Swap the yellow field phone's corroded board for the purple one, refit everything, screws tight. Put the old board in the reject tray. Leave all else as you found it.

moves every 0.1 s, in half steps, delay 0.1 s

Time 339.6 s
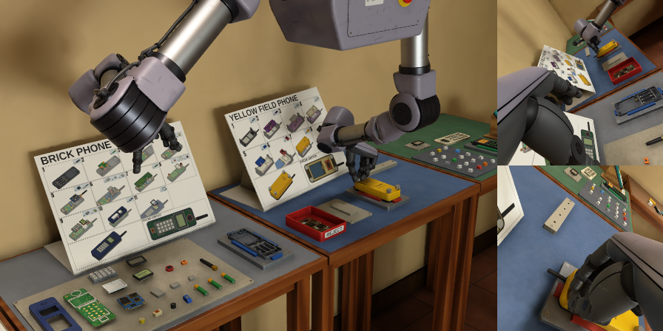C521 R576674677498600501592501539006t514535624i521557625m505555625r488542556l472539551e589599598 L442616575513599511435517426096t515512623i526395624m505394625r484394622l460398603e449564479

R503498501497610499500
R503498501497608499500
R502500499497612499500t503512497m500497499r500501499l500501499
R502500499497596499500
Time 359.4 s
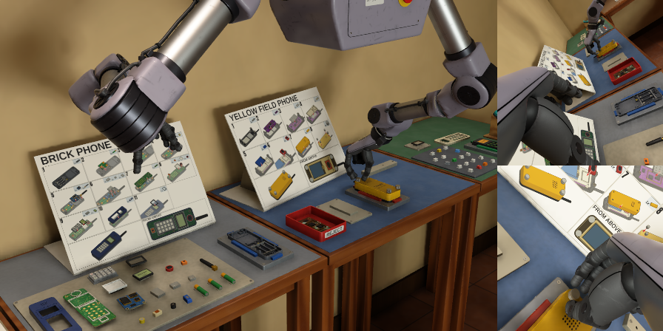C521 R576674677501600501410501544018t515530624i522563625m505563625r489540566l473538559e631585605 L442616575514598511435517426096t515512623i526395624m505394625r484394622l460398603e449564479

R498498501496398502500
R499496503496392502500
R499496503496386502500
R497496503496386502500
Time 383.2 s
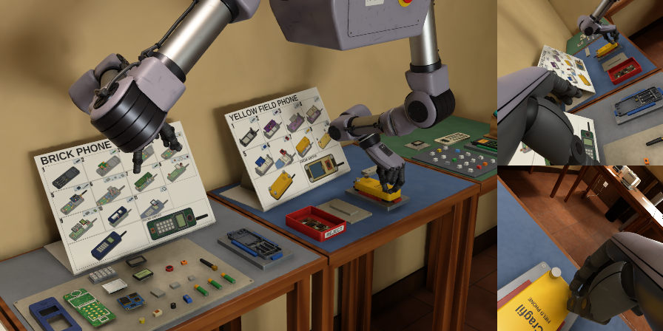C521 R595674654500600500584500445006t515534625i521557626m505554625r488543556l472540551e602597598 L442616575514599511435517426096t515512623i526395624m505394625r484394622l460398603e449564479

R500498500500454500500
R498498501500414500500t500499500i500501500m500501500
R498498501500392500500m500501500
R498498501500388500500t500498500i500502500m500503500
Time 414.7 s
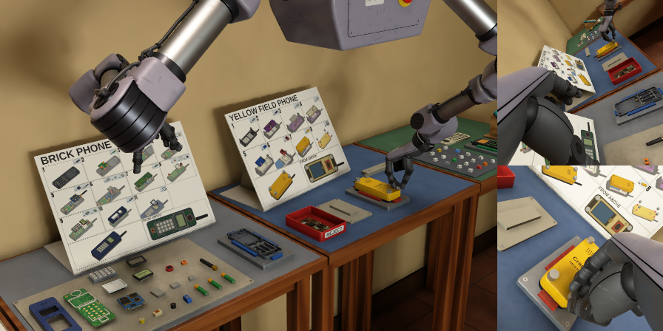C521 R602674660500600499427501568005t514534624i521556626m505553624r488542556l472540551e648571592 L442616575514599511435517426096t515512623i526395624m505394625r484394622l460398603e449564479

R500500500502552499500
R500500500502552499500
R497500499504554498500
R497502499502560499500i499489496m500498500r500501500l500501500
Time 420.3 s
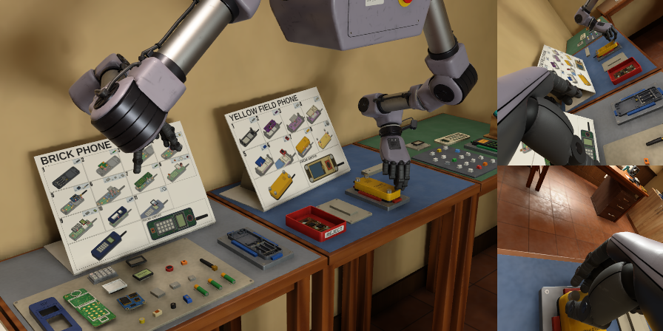C521 R602674660499600500525501403019t515530624i522564626m505564625r489540566l473538560e617591616 L442616575513599511435517426096t515512623i526395624m505394625r484394622l460398603e449564479

hold
hold
hold
R500502500t500503500i500496500m500498500
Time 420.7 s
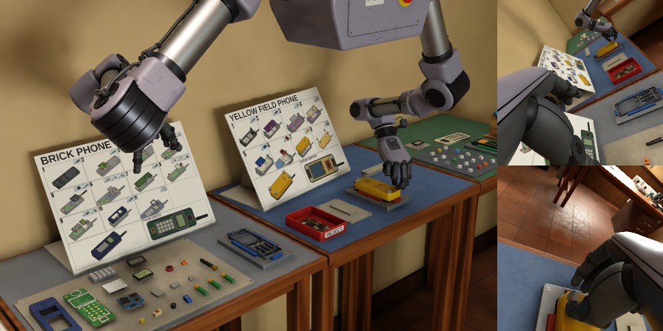C521 R602674660500600500531500405019t515530624i522564626m505564625r489540566l473538560e616591615 L442616575514599511435517426096t515512623i526395624m505394625r484394622l460398603e449564479

R502502499t500505500i499494500m500495500
R501504497t500505500i499494500
Rt500505500i499493499m500495500
R499502498500504500500t500499500i499493500m500495500
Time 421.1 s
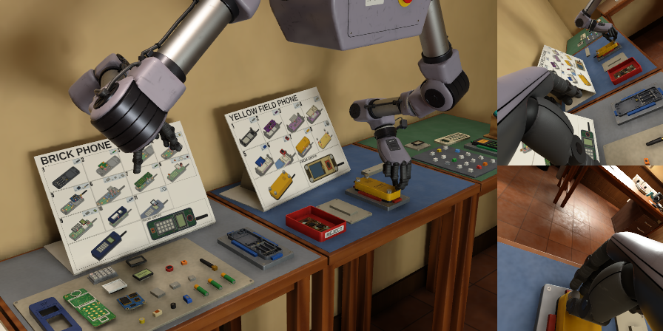C521 R602674660500600500531500405010t515533625i521558626m505559625r489540566l473538560e615592615 L442616575514599511435517426096t515512623i526395624m505394625r484394622l460398603e449564479

R500502500500508500500i500498499m500495500
R500502500500512500500i500499499m500495500
R498500501500514500500m500495500
R500500500500522500500t501506499i499494499m500500499
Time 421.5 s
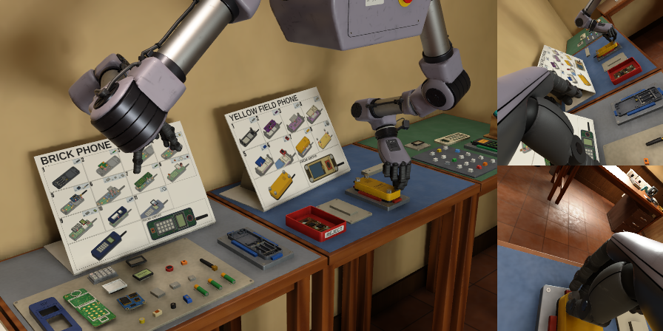C521 R602674660500600500523500403009t515531625i521557626m505554626r489540566l473538560e617591616 L442616575514598511435517426096t515512623i526395624m505394625r484394622l460398603e449564479

R500500500500538500500t501511497i499492498m500499498r500501498l500500498
R500500500502568499500i499492498m500498498r500500497
R500500500500596500500l500500497
R500498500501606502500t502510497r500500497
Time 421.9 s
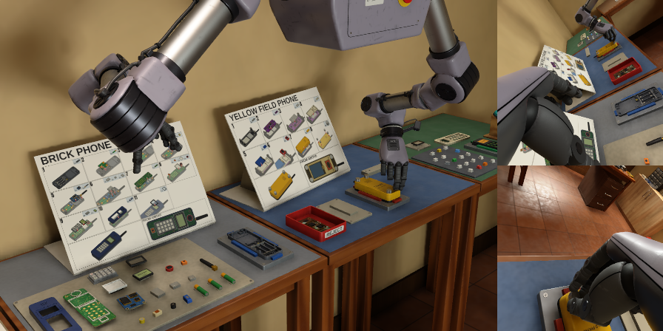C521 R602675660501600501485501401006t514533624i521555626m505554625r489540564l473538558e622588619 L442616575514598511435517426096t515512623i526395624m505394625r484394622l460398603e449564479

R500498500501610502500t503511497i499492497m500496498r500500497l500500498
R500498500501612502500t503512497l500500498
R498498501501614502500r500500497l500500498
R498498501501610502500l500500498
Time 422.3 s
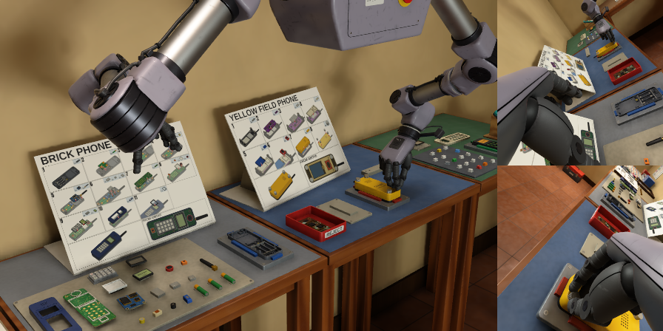C521 R602674660502600500412501452006t513533625i521555626m505554625r489540560l473538555e643573617 L442616575514598511435517426096t515512623i526395624m505394625r484394622l460398603e449564479

R500500500502610504500r500501497l500501498
R502500499503600501500
R502500499502592499500t504513496r500501498l500501498
R500500500503580501500
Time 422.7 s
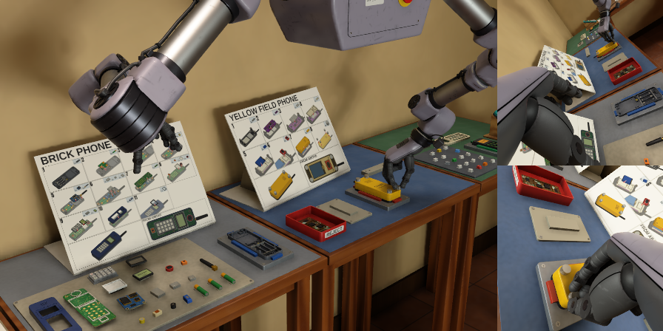C521 R602674660501600499402502518006t513534624i521555626m505554625r488541557l473539553e651567611 L442616575514598511435517426096t515512623i526395624m505394625r484394622l460398603e449564479

R500498500503568501500
R499498498503560501500t503512496i499490497r500501499l500501499
R500500500504558500500
R500500500504556498500
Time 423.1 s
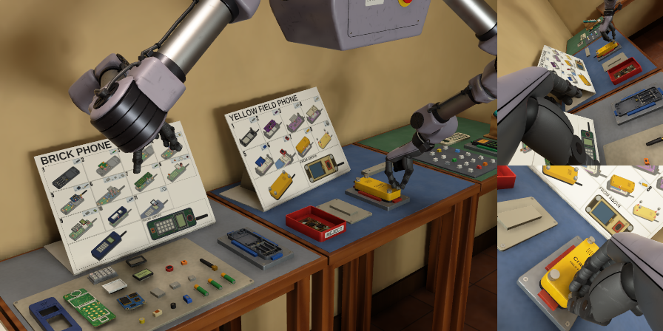C521 R602674660500600499427500568006t514534624i521556626m505554625r488542556l472540551e648571592 L442616575514598511435517426096t515512623i526395624m505394625r484394622l460398603e449564479

R499500498502554499500
R500500500502552499500
R499502498502552499500
R499502498502560499500
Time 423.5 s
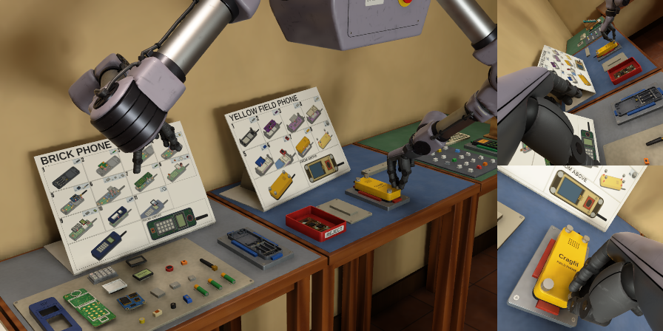C521 R602674660500600499459501591006t514534624i521556627m505554625r488542556l472540551e642575583 L442616575514599511435517426096t515512623i526395624m505394625r484394622l460398603e449564479

R500502500502578499500
R500500500502594499500
R500500500502606499500
R500500500500608500500
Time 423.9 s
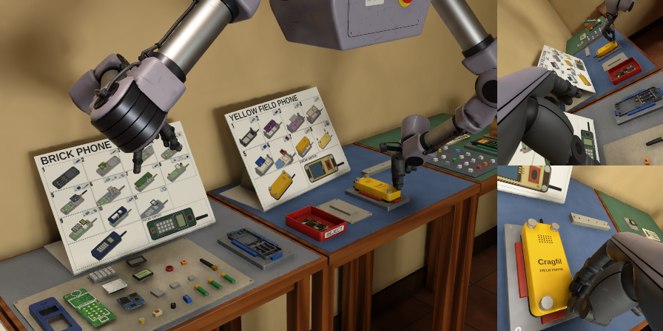C521 R602674660500600500514500599006t514534624i521556627m505554624r488542556l472540551e635580578 L442616575513599511435517426096t515512623i526395624m505394625r484394622l460398603e449564479

R500500500500610500500
R500500500499610498500
R500500500499612498500
R499500498497614499500
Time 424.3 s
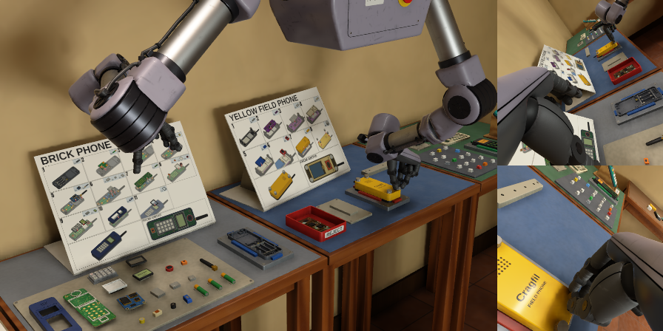C521 R603674660500600501588500547006t514534624i521555626m505553624r488542556l472540551e614592582 L442616575513599511435517426096t515512623i526395624m505394625r484394622l460398603e449564479

R499500498498612501500
R500500500498610501500
R500500500497612499500
R497500499497600499500
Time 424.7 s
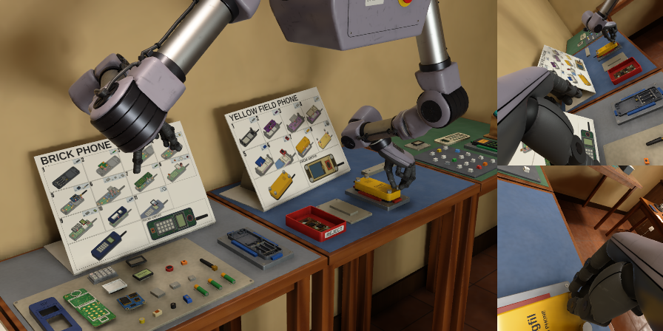C521 R603674660500600502597501477006t514534624i521555626m505553624r488542556l472540551e608596593 L442616575513599511435517426096t515512623i526395624m505394625r484394622l460398603e449564479

R497500499496560502500
R499500498496522502500
Rt503510497i499491496m500499499r500501500
Rt503509498i499492497m500499500
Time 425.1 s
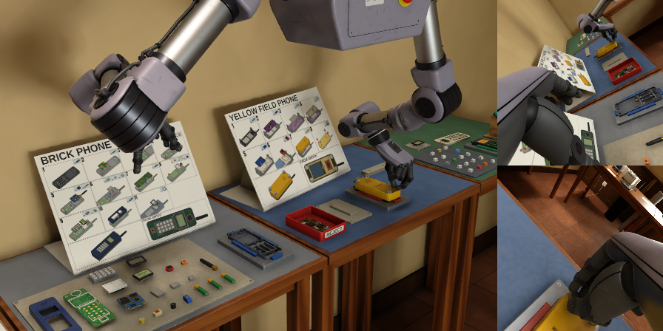C521 R603674660501600500582500442006t514533624i521555626m505553624r488543556l472540551e607596604 L442616575514599511435517426096t515512623i526395624m505394625r484394622l460398603e449564479

hold
R498500501500498500500t502506498i500494498m500499500
R498500501500494500500t501502499i500498499m500500499
R498500501500480500500t500499500i500500499
R498498501500442500500i500501500m500501500
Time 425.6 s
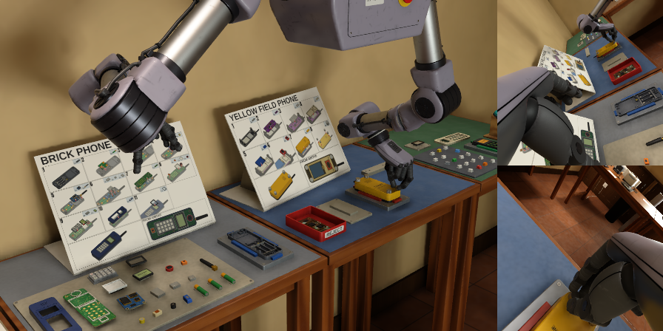C521 R602674660501600500584499446007t515533624i521556626m505554624r488543556l472540551e607596603 L442616575514599511435517426096t515512623i526395624m505394625r484394622l460398603e449564479

R498498501500404500500t500499500m500501500
R498498501500388500500t500499500i500500499m500502500
R498498501500386500500t500497500i500501499m500504500
R498498501500384500500t500495500i501506499m500508500r500498503l500499503
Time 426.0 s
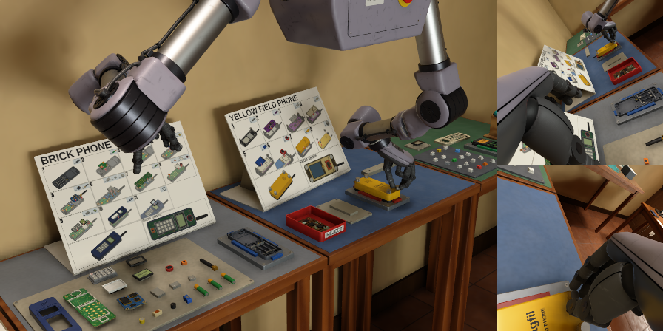C521 R602674660501600499599500512010t514532624i521558626m505556624r488543556l472540551e610594587 L442616575514599511435517426096t515512623i526395624m505394625r484394622l460398603e449564479

R499498498502384499500t500497500i501509499m500507501r500499505l500498505
R500498500503384501500t501500500i500505500r500499505l501498506
R499498498501384502500i500501500r500499506l500499505
R499498498501386502500r500499505
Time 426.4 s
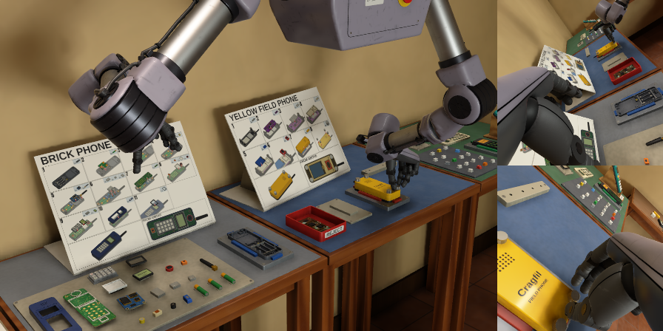C521 R602674660501600500564499577021t515528624i522565625m505563625r488542560l473538556e620588577 L442616574514599511435517426096t515512623i526395624m505394625r484394622l460398603e449564479

R499498498501388502500t500501500r500499504l500500502
R502498499499406503500
R502498499499424503500
R500500500501434502500
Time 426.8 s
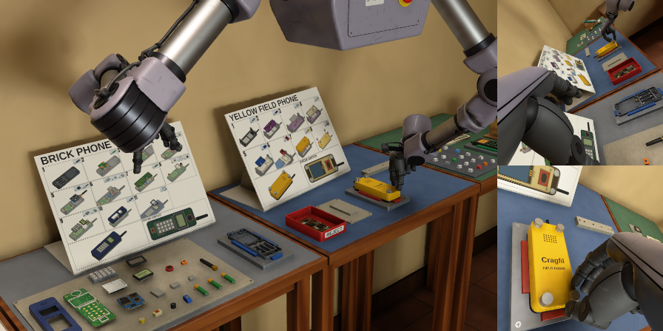C521 R602674660501600500490500600019t515530624i522564625m505563625r489540565l473538559e637578578 L443616575514598511435517426096t515512623i526395624m505394625r484394622l460398603e449564479

R502500499500438500500
R503500501500444500500
R500500500500446500500
R500500500500446500500
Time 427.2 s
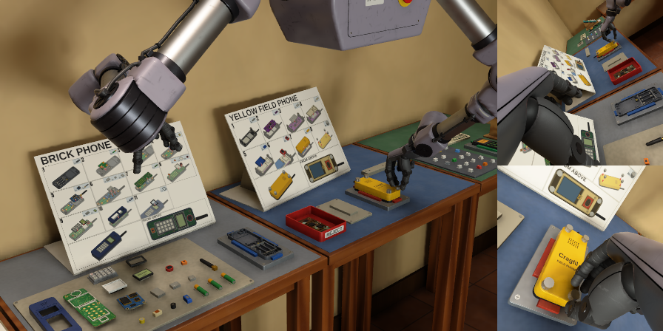C521 R602674660501600501443500582019t515530624i522564625m505563625r489540566l473538559e645573586 L442616575514598511435517426096t515512623i526395624m505394625r484394622l460398603e449564479

R500500500497446499500
R500500500497442499500
R500498500498440501500
R499498498498438501500
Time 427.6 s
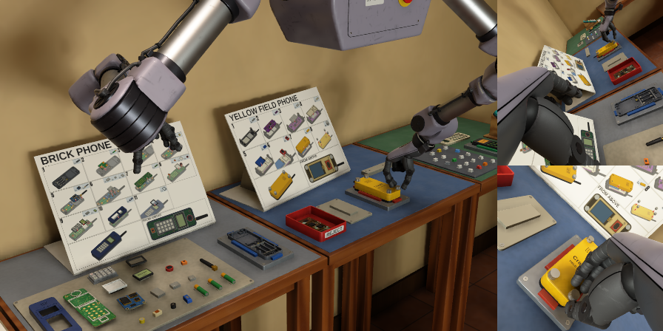C521 R602674660501600501414501552019t515530624i522564625m505563625r489540566l473538559e651567600 L442616575514598511435517426096t515512623i526395624m505394625r484394622l460398603e449564479

R500500500497428499500
R500500500497408499500
R501498502498392501500
R501498502496390500500
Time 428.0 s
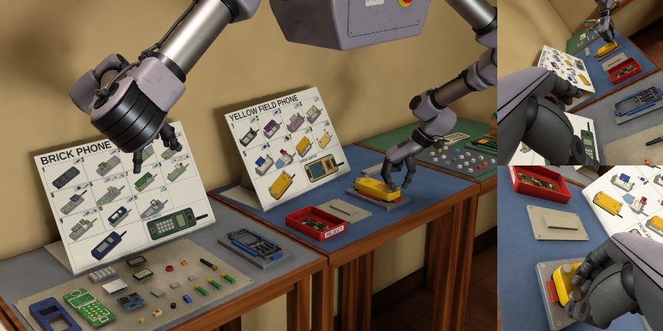C521 R602674660501600501400501503019t515530624i522564625m505563625r489540566l473538559e651567611 L442616575514599511435517426096t515512623i526395624m505394625r484394622l460398603e449564479

R500500500497386499500
R500500500497384499500
R502500499497386497500
R503500501498384494500
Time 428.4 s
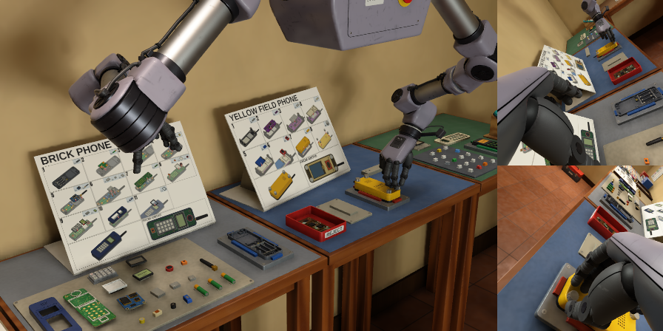C521 R602674660499600502431501428019t515530624i522564625m505563625r489540566l473538559e639577619 L442616575513599511435517426096t515512623i526395624m505394625r484394622l460398603e449564479

R501502502498388494500
R500502500498388496500
R498498501498408496500
R499498498500450496500
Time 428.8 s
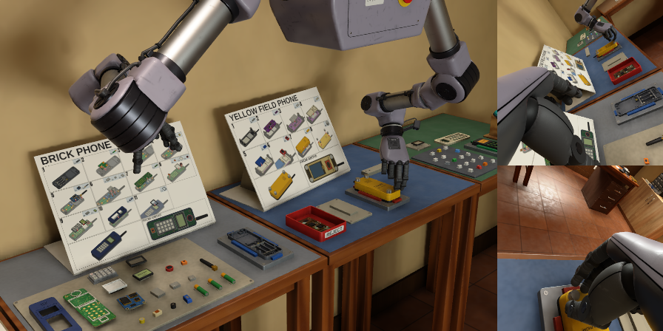C521 R602674660498600501509501400019t515530624i522564625m505563625r489540566l473538559e620589618 L442616575513599511435517426096t515512623i526395624m505394625r484394622l460398603e449564479

R502498499500486496500
hold
hold
R500502500t500503500i500497500m500497500
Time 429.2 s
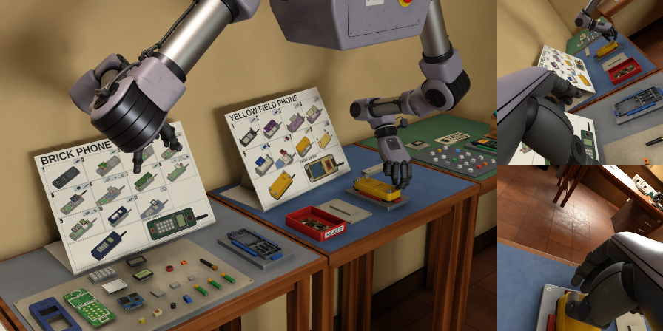C521 R602674660500600500531500405019t515530624i522564625m505563625r489540566l473538559e616591615 L442616575514599511435517426096t515512623i526395624m505394625r484394622l460398603e449564479

R502504499t500505500i500495500m500495500
R500504500t500505500m500495500
R499504498t500505500i500495500m500495500
R499504498500504500500t500500499i500495500m500495500
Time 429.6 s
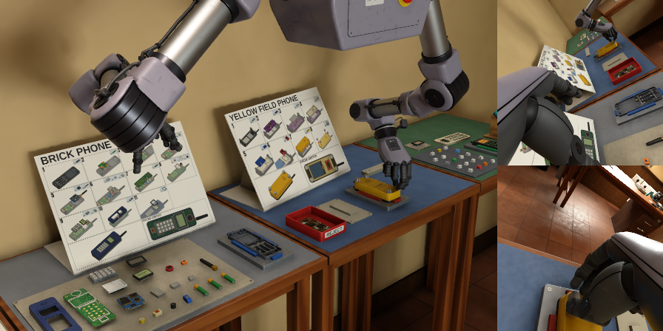C521 R602674660500600500531500405011t515533625i522560625m505559625r489540566l473538559e615592616 L442616575514599511435517426096t515512623i526395624m505394625r484394622l460398603e449564479

R501502497500508500500t500499500i500495500m500495500
R500500500500510500500i500500499m500495500
R500500500500514500500t501508498i500498499m500499499
R501500502500524500500t501514496i500496498m500498497r500500498l500500498
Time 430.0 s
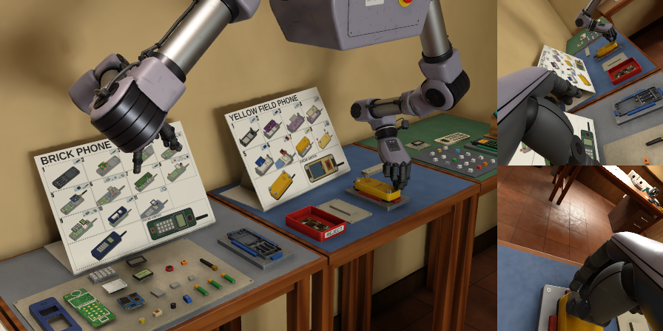C521 R602674660500600500525500403009t515532625i521557625m505554626r489540566l473538559e616591616 L442616575514599511435517426096t515512623i526395624m505394625r484394622l460398603e449564479

R500500500500538500500r500500497
R500500500500566500500m500496498l500500497
R499500498500594500500i500494498r500500497
R499498498501606502500m500495498r500500497l500500498
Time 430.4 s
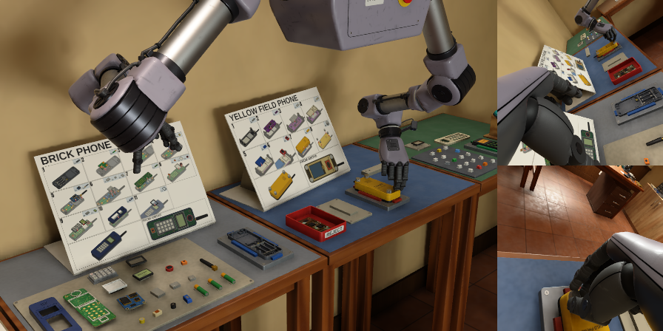C521 R602675660501600500486500401006t514535624i521557625m505556625r489540563l473538557e626586620 L442616575514598511435517426096t515512623i526395624m505394625r484394622l460398603e449564479

R499498498501610502500t503513496i499493498l500500498
R497500499501610502500t503514495m500494497r500500497l500500498
R498500501501612502500t503515495l500501498
R498498501503608503500r500501497l500501498
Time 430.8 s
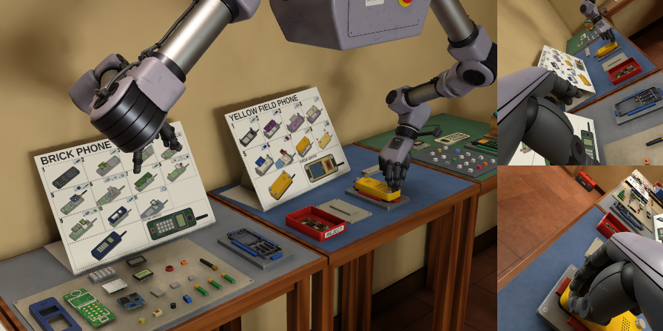C521 R602675660502600500424501435006t515535624i521557625m505555625r489540560l473538555e639577619 L442616575514598511435517426096t515512623i526395624m505394625r484394622l460398603e449564479

R498498501503606503500i499492497l500501498
R498500501503600501500
R500500500503592501500r500501499l500501498
R499500498503580501500
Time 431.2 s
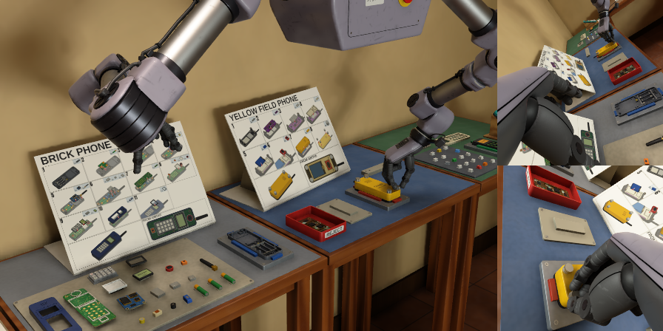C521 R602675660502600499402502518006t515535624i521557625m505555625r488541557l473539552e651567607 L442616575514598511435517426096t515512623i526395624m505394625r484394622l460398603e449564479

R498500501503568501500
R498500501504560500500
R498500501504558498500
R497500499502538499500
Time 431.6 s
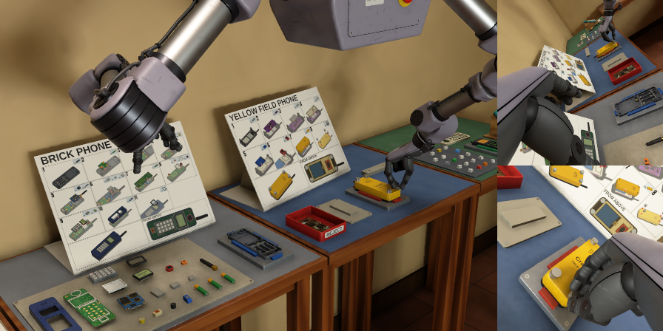C521 R602675660501600499423501564006t515535624i521557625m505555625r488542556l472540551e648571592 L442616575514599511435517426096t515512623i526395624m505394625r484394622l460398603e449564479

R498500501503516501500
hold
hold
R498500501
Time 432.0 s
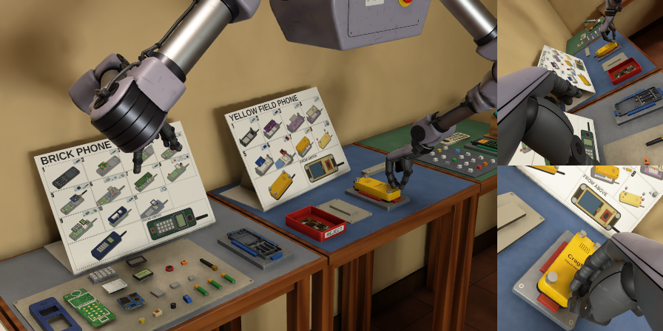C521 R602675660500600500432500573006t515535624i521557625m505555625r488542556l472540551e646572589 L442616575514599511435517426096t515512623i526395624m505394625r484394622l460398603e449564479

hold
R501500502500516500500
R501500502500538500500
R498500501502548499500
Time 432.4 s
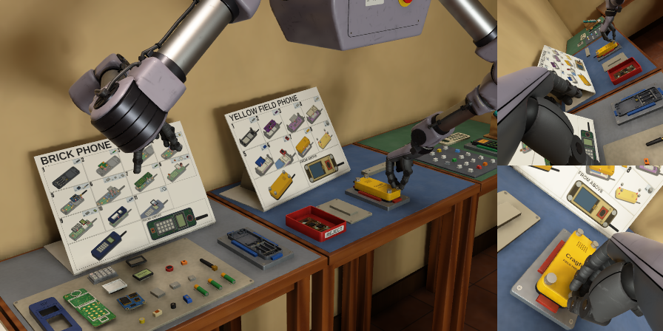C521 R602675660500600500442500581006t515535624i521557625m505555625r488542556l472540551e644574586 L442616575514599511435517426096t515512623i526395624m505394625r484394622l460398603e449564479

R498500501502552499500
R498500501500552500500
R498500501500554500500
R500500500502558499500
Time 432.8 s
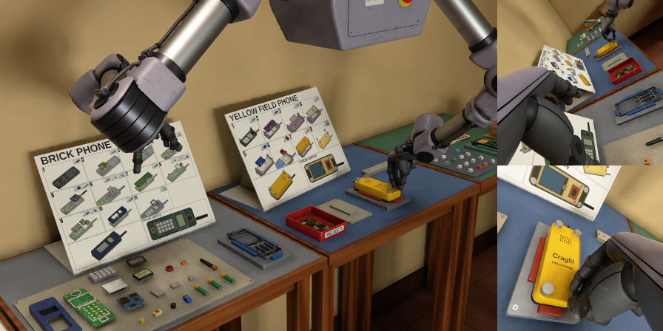C521 R602675660501600499472501596006t515535624i521557625m505555625r488542556l472540551e640577582 L442616575514599511435517426096t515512623i526395624m505394625r484394622l460398603e449564479

R500500500503558501500
R501500502501558502500
R501500502500556500500
R498500501500556500500
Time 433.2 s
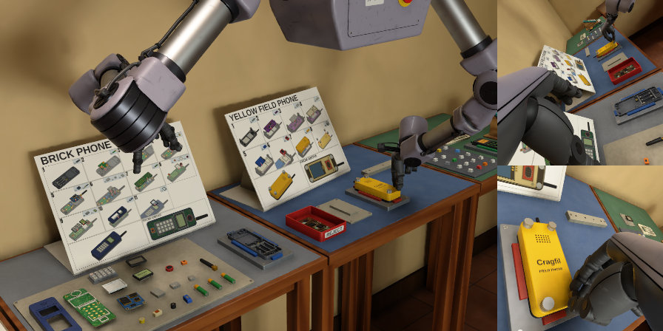C521 R602675660500600500521500598005t514535624i521556625m505554625r488542556l472540551e631582577 L442616575513599511435517426096t515512623i526395624m505394625r484394622l460398603e449564479

R500500500500556500500t505514496m500495498r500501499l500501500
R501500502499556498500
R501500502499556498500
R500500500500556500500
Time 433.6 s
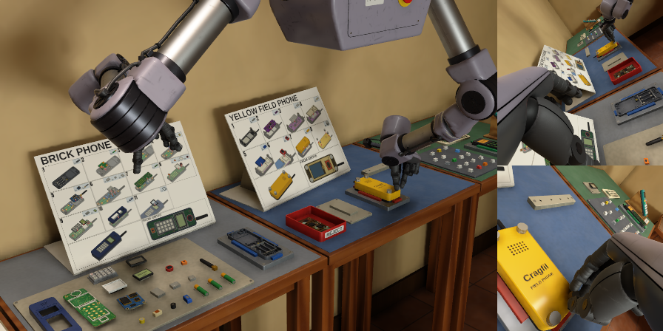C521 R602675660500600500559500580005t514535624i521556625m505554625r488543555l472540551e622587577 L442616575513599511435517426096t515512623i526395624m505394625r484394622l460398603e449564479

R500500500500556500500
R500500500499550498500
R500500500500484500500
hold
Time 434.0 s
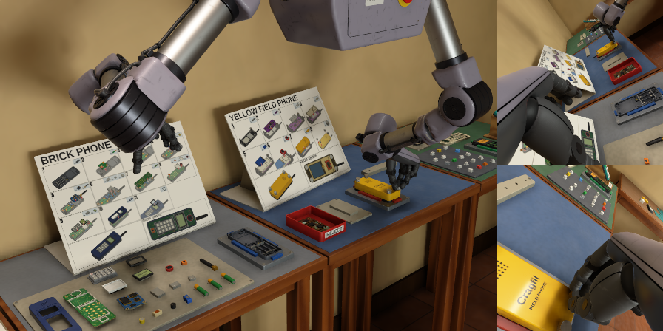C521 R602675660500600500575500566005t515535624i521557625m505555625r488543555l472540551e618590579 L442616575513599511435517426096t515512623i526395624m505394625r484394622l460398603e449564479

hold
hold
hold
R500500500500502500500t502509497i500495498m500498499
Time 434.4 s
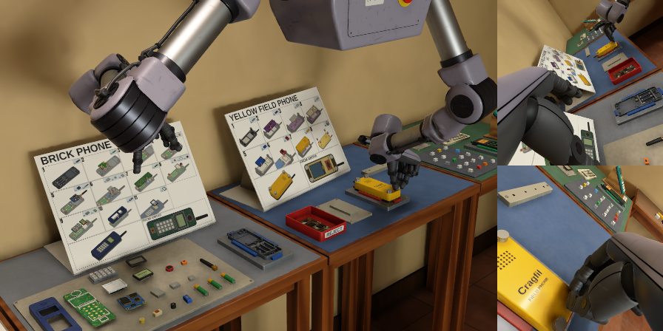C521 R602675660500600500570500571005t516535624i521557625m505554624r488543555l472540551e619589578 L442616575514599511435517426096t515512623i526395624m505394625r484394622l460398603e449564479

R500500500500504500500t500501500i500499500m500499500
R498500501500506500500t500499500i500501500m500501500
R500500500500508500500
R498500501500508500500t500499500i500501500m500501500
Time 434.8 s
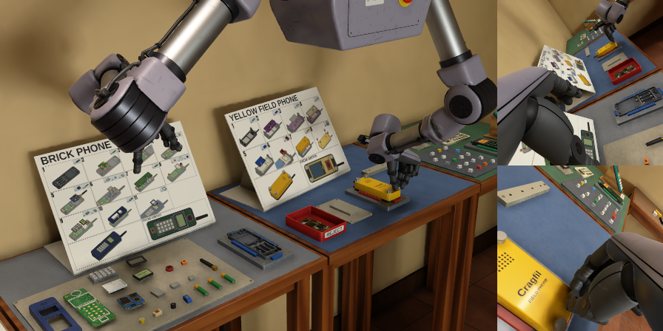C521 R602675660500600500573500569008t516534625i521558626m505555625r488543555l472540551e619589578 L442616575514599511435517426096t515512623i526395624m505394625r484394622l460398603e449564479

R498498501500506500500i500501500m500501500
R500498500500506500500t501496500i500504500m500505500
R500498500500506500500t500493500i501508500m500512500r500498504l500498503
R500498500500508500500t500490500i501510500m500515500r500499505l500499504
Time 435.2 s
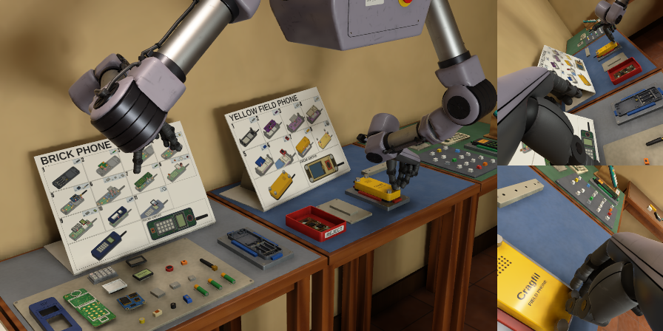C521 R602674660500600501576500565016t516530625i522563626m505560625r488543556l472540551e618590579 L442616575514599511435517426096t515512623i526395624m505394625r484394622l460398603e449564479

R500494500500504500500t499489500i501510500m500513501r500500506l500499504
R494472501497484499500t499489500i501510500m500511501r500499506l500499505
R487446501497464497500t500489500i501511500m500510500
R471426504494454496500t500489500i501511500m500511500r500498504l500499504
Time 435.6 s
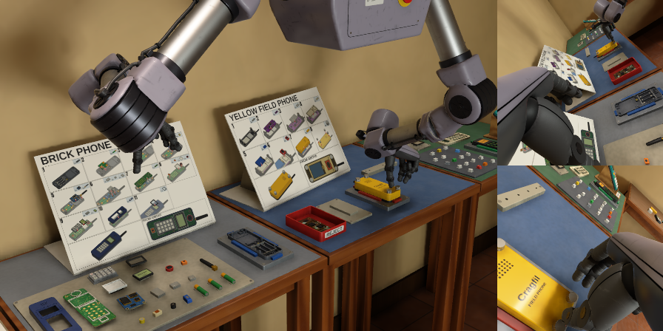C521 R601670660500600499572500569040t515519625i523574626m505574626r489541563l473538557e619589578 L442616575514598511435517426096t515512623i526395624m505394625r484394622l460398603e449564479

R455414506489450494500i501509500
R445408508486450493500m500505500
R444406506483448492500
R446410506482450494500
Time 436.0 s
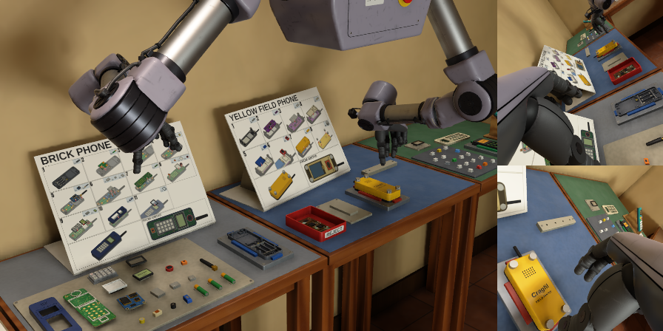C521 R590648661508599491537505593060t515510625i524584626m505584625r489540566l473538560e622587575 L442616575514598511435517426096t515512623i526395624m505394625r484394622l460398603e449564479

R444410506481450497500
R445410508480450498500
R445408508480450498500
R447410508480450500500
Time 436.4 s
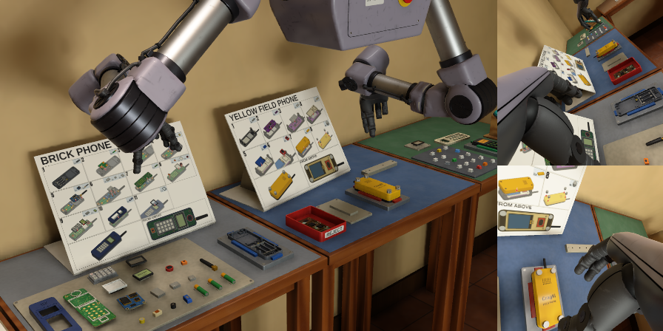C521 R578628662515597481501519598060t515510625i524585626m505584625r489540566l473538560e617591582 L442616575514598511435517426096t515512623i526395624m505394625r484394622l460398603e449564479

R448414505478452500500
R457428505480462500500
R469448504485472500500
R484472503492486501500
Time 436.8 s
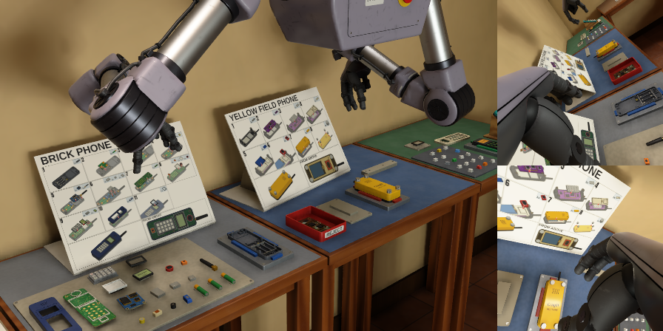C521 R569612663522594474472531591060t515510625i524585626m505584625r489540566l473538560e610595596 L442616575513599511435517426096t515512623i526395624m505394625r484394622l460398603e449564479

hold
hold
R500502500500500500500
hold
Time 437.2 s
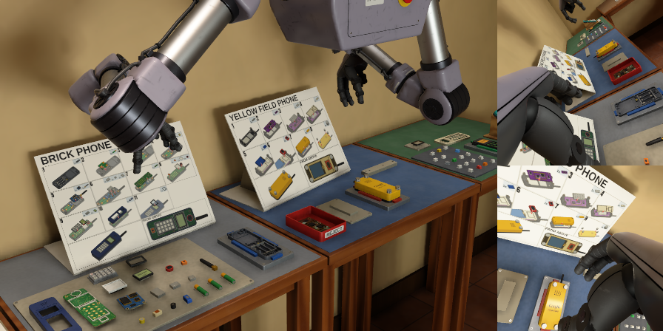C521 R568611663521594474471532590060t515510625i524585626m505584625r489540566l473538560e610595598 L442616575514599511435517426096t515512623i526395624m505394625r484394622l460398603e449564479

hold
hold
hold
hold
